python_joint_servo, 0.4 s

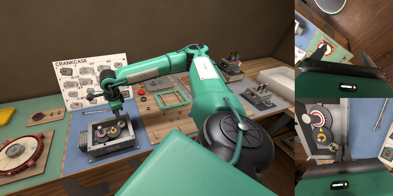R joints 90 59 -99 117 -95 82 -10, 505 -280 96, 1 0 -100, 93 -36 1, 6. L joints 151 55 -124 108 126 -99 46, 464 317 428, 0 0 -100, 0 100 0, 110. Torso joints 631. Base. Head -49 42. Camera 108 -62 598, 49 -56 -67, -75 -66 0
right.servo_j([1.566, 1.029, -1.720, 2.046, -1.651, 1.433, -0.180])
right.gripper.move(0.006)
left.servo_j([2.644, 0.953, -2.167, 1.890, 2.204, -1.720, 0.802])
left.gripper.move(0.110)
torso.move(0.631)
base.move(0.000, 0.000, 0.000)
head.move(-0.849, 0.739)

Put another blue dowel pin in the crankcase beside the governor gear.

right.servo_j([1.573, 1.034, -1.712, 2.052, -1.640, 1.444, -0.180])
right.gripper.move(0.000)
left.servo_j([2.647, 0.954, -2.167, 1.891, 2.205, -1.721, 0.803])
head.move(-0.847, 0.739)
